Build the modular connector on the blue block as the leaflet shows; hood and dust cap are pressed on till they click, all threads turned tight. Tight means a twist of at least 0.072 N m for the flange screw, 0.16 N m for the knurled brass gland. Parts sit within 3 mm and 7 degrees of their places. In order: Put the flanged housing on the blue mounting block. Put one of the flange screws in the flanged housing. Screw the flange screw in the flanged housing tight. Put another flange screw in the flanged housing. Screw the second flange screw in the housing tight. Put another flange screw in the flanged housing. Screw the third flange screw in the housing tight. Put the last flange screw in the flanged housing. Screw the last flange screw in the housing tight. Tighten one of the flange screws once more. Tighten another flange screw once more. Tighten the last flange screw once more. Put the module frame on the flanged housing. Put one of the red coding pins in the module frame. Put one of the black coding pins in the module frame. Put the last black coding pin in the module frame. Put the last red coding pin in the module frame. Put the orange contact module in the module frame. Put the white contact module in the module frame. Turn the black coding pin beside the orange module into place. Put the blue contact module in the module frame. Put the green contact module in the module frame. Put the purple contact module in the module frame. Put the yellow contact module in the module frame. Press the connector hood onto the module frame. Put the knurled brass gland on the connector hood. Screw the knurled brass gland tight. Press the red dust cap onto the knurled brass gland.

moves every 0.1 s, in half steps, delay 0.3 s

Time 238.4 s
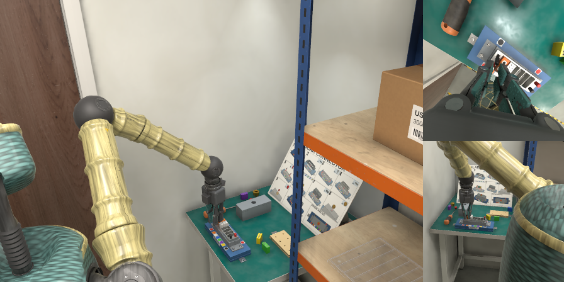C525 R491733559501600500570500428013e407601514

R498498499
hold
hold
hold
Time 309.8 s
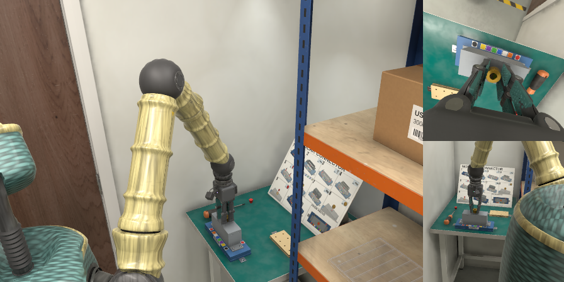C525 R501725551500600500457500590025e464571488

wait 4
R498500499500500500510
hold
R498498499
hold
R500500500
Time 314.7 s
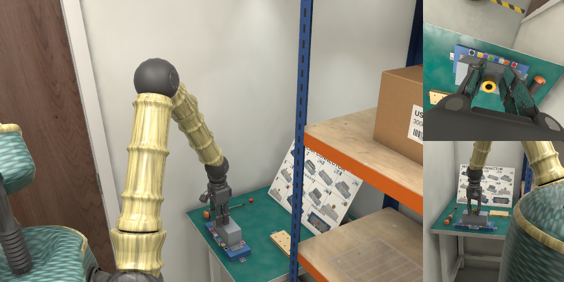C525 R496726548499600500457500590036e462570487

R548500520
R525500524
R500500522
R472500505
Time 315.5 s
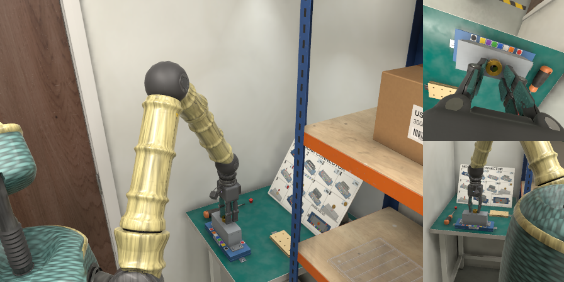C525 R502726552499600500457500590036e465572490

R498498480
R525500493
R545500512
R552500522
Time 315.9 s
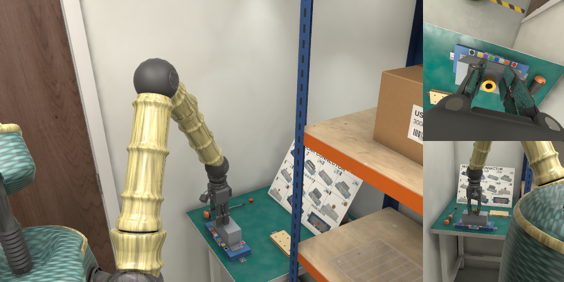C525 R496726548499600500457500590036e461570487

R544500519
R508500508
R472500495
R468498493
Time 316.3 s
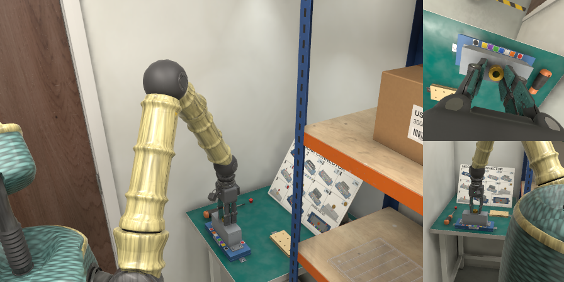C525 R505726552498600500457499590036e468572489

hold
hold
hold
hold
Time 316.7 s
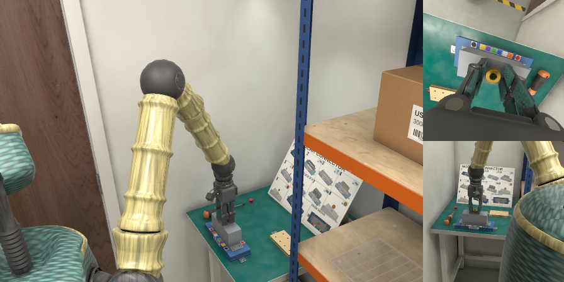C525 R501726551499600500457500590036e465572489

hold
R520498515
R534500527
R508502512
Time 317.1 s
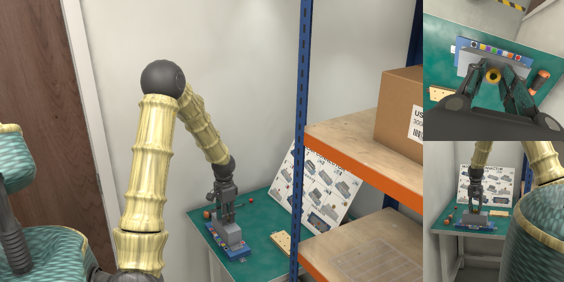C525 R501726551499600500457500590036e465572489

R470500489
R447496477
R447496476500500500500
R473498476
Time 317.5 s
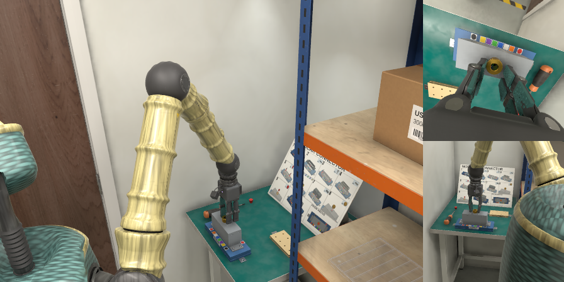C525 R503726553499600500457500590036e465573490

R500498478
R525500493e526500494
R542500513
R552500520
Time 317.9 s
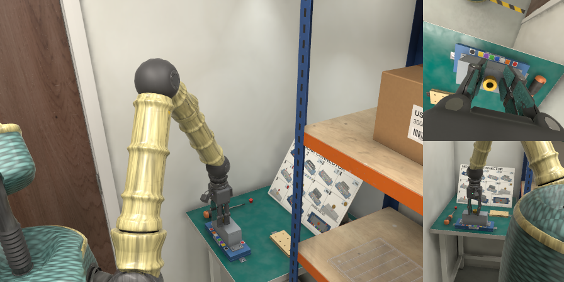C525 R497726548499600500457500590036e462570487

R547500518
R508500506
R473500493
R469498491
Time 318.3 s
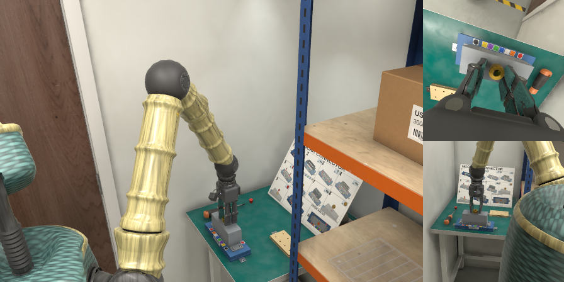C525 R506726552498600500457499590036e469572489

hold
hold
hold
hold
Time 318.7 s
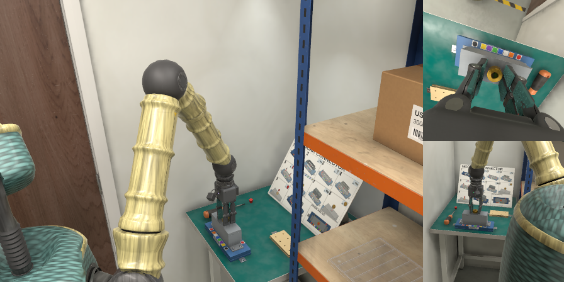C525 R501726551499600500457500590036e466572489

hold
R497498501
R497500501
hold
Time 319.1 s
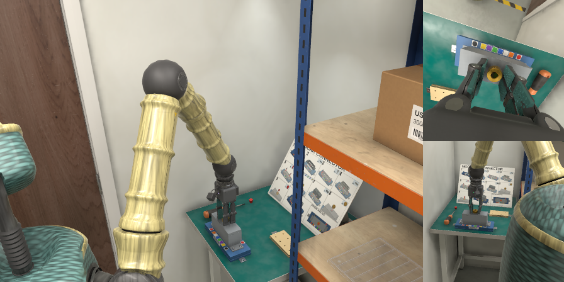C525 R502726551499600500457500590036e466572489

hold
hold
R498498499500468500500
R496498498500436500500
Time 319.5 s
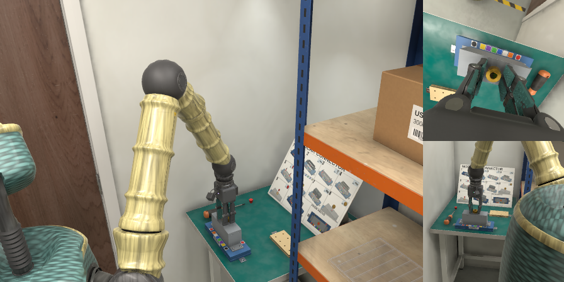C525 R501726551499600500457500590036e466572489

R496500498502426501500
R496500500502430501500
R496500500500458500500
R498498499500486500500
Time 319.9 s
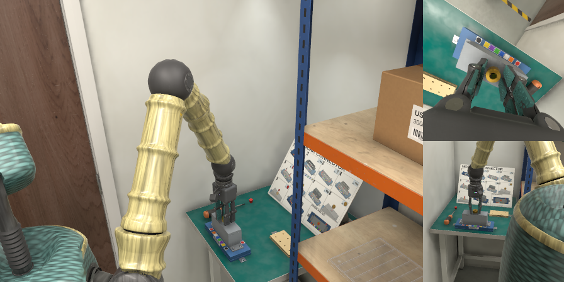C525 R501726551499600500427499568036e473571485

hold
hold
hold
hold
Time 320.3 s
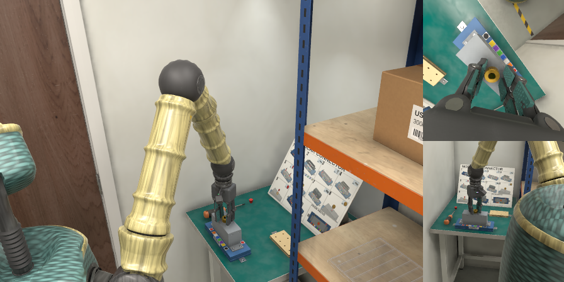C525 R501726551499600500415499552036e477571484

hold
R500502500
hold
R500500500
hold
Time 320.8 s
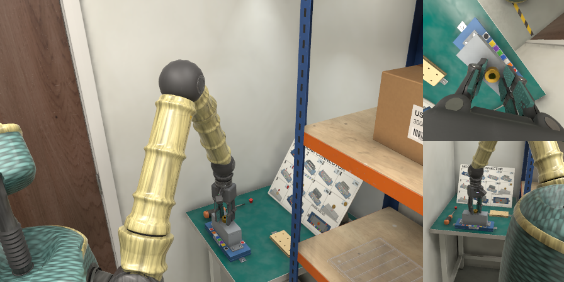C525 R501726551499600500415499553036e478571484

hold
R498500499500500500487
R500500500
hold
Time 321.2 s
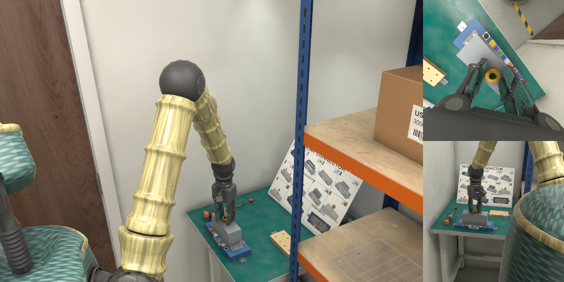C525 R501726551499600500415499553036e478571484

hold
R498498499500514500500
R498498499500542500500
R498496499500562500500
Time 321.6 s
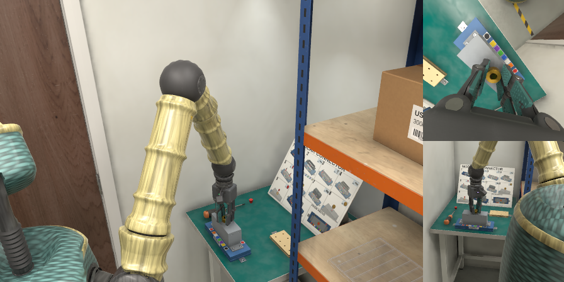C525 R501726551499600500415499553026e478571484

R498496499498568499500
R498496499498568499500
R498496499498566499500
R498496499498568499500
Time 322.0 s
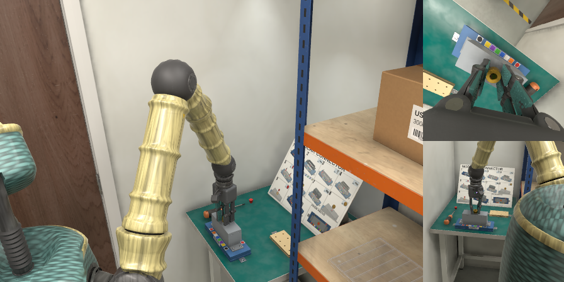C525 R501726551498600500443499582026e469571487

R498496499498568499500
R499496497498568499500
R499496497498568499500
R499496497498566499500
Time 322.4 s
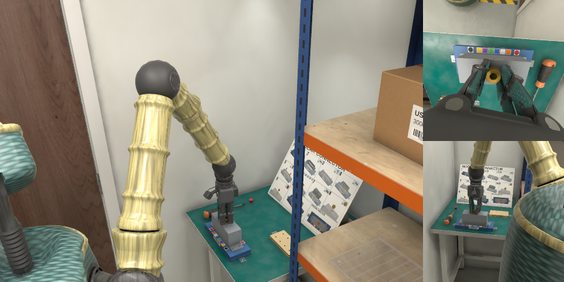C525 R501726551498600500491500600026e458573492

R499496497498566499500
R499496497496568498500
R499496497496568498500
R499496497498558499500
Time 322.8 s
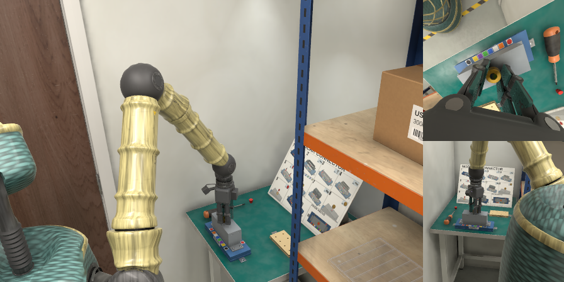C525 R501726551498600501541500591026e447576497

R498498499500482500500
hold
hold
hold
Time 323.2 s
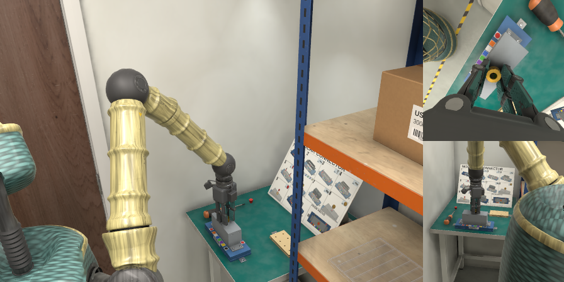C525 R501726551499600500563501578026e440578500

hold
R498500499500508500505
R498500499500518500500
R498498499500522500500
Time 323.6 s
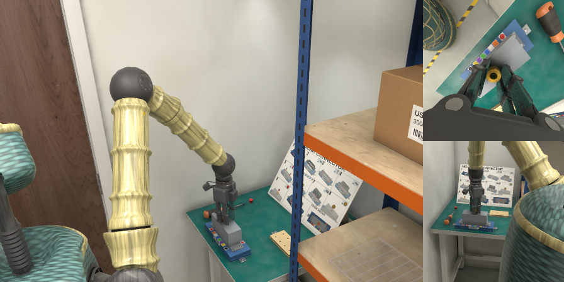C525 R501726551499600500557501582026e441578500

R498498499500520500500
R498498499500514500500
hold
hold
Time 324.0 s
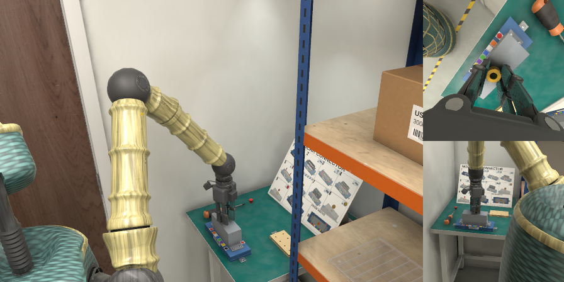C525 R501726551499600500568501573026e439579501

R498498499499502502510
hold
R498498499500500500500
hold
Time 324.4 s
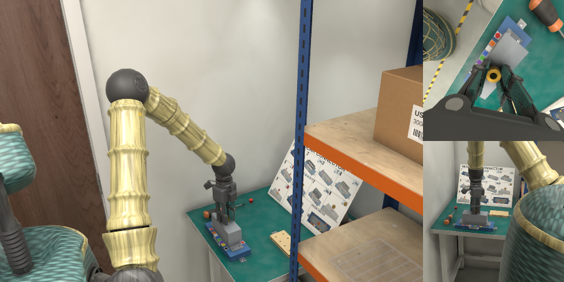C525 R501726551499600500570501572026e438579501

hold
hold
hold
hold
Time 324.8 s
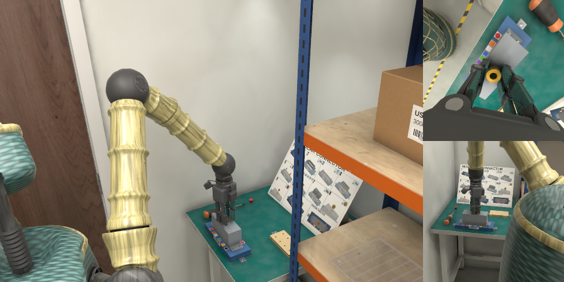C525 R501726551499600500570501572036e438579501

R498482499
R499462502
R504442510500496500500
R510436524500492500500
R524452551500482500500
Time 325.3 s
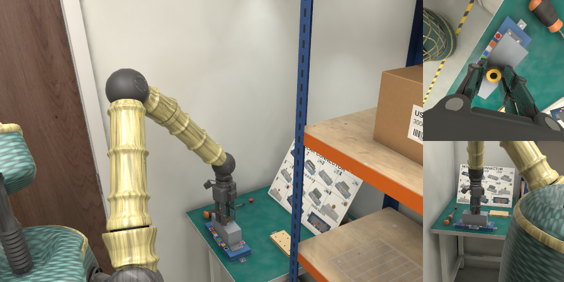C525 R501724551498600500570501572036e436578499

R535476578500474500500
R542494590500468500500
R542500590500464500500
R540498586502460501500
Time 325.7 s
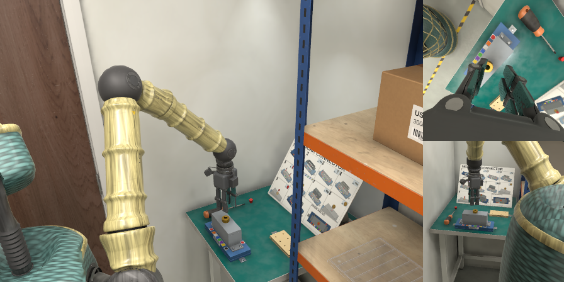C525 R505712559499600500562501578036e438577499

R540498586503458499500
R539502588503458499500
R537502587502456501500
R538500585502454501500
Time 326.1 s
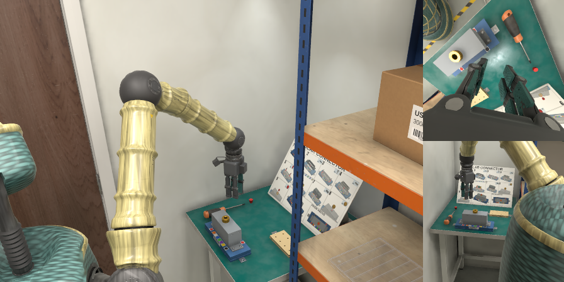C525 R514712579498600499538501593036e451584507

R538500585503456499500
R538504585503456499500
R535514582502458501500
R528544562502460501500
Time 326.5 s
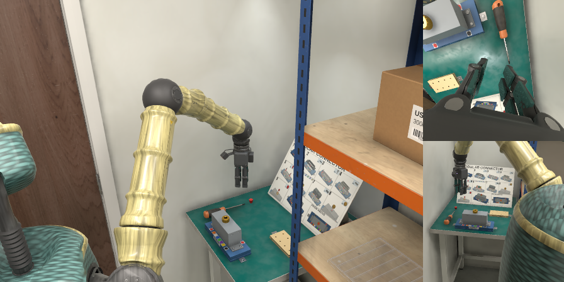C525 R523712598498600499505501600036e465594515

R519574538504462500500
R506592518504466500500
R498594506503472499500
R496586498503482499500
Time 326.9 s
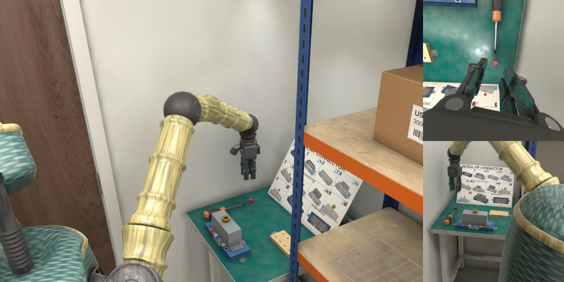C525 R530719613498600499474501597036e476608522

R496568498502490501500
R497546497
R499528497
R498514499
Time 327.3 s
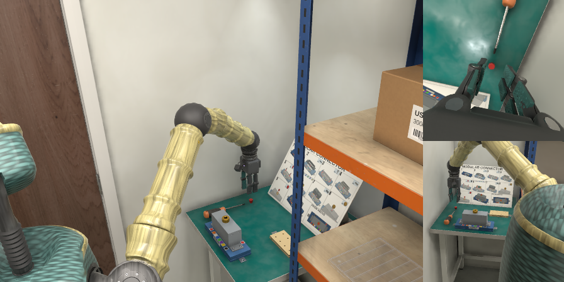C525 R530738615499600500457500590036e480617526

R498506499
hold
hold
hold
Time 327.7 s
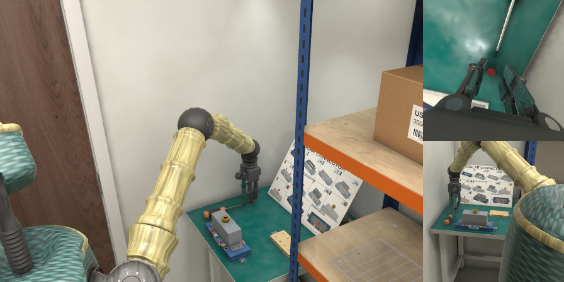C525 R530744615498600500456499590036e481619527

hold
hold
R498498499
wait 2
R504500500499500497494
R509502499
R507506499
R503510499
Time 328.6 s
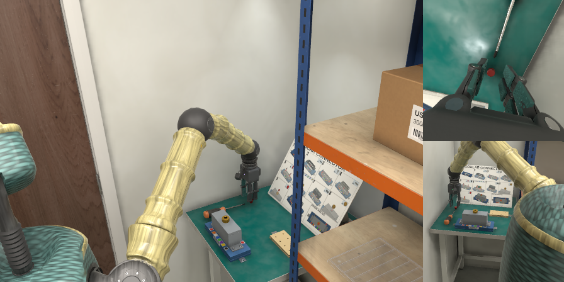C525 R530744614499600500456500590033e481620527

R498512499
R498514499
R498510499
R498506499
